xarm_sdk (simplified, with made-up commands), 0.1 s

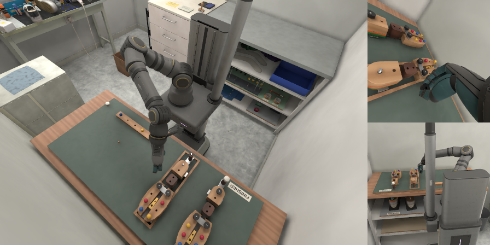R 456 192 105, 1 -1 -100, 86 50 0, 14, tips 13 25 104, 18 52 105, 3 53 105. Base. Camera 630 386 773, -49 -30 -82, -59 80 7
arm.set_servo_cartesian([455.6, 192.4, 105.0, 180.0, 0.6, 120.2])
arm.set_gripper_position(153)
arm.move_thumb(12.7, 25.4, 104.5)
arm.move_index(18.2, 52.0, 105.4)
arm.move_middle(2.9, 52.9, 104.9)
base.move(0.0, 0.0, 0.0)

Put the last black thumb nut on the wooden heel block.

arm.set_servo_cartesian([409.9, 237.6, 102.6, 180.2, 0.3, 120.3])
arm.set_gripper_position(3)
arm.move_thumb(13.7, 37.5, 100.7)
arm.move_index(17.4, 43.7, 102.6)
arm.move_middle(3.3, 49.5, 103.4)
base.move(-0.1, 0.0, 0.0)
